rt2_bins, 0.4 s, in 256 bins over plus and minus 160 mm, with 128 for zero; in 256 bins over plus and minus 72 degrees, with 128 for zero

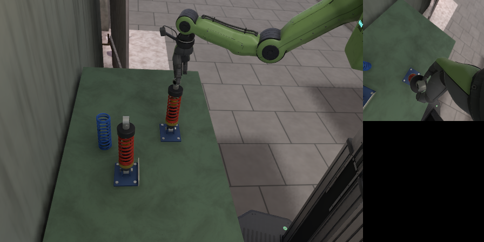R 582 -175 271, -17 54 -83, 22 -80 -56, 23, tips 15 20 124, 15 73 125, 7 44 74, -10 40 66. Base. Camera 436 772 916, 9 -75 -66, -97 -21 11

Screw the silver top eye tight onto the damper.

0 131 129 128 130 130 184 222 129 133 127 128 122 128 128 128 128 128 128 128 128 128 128
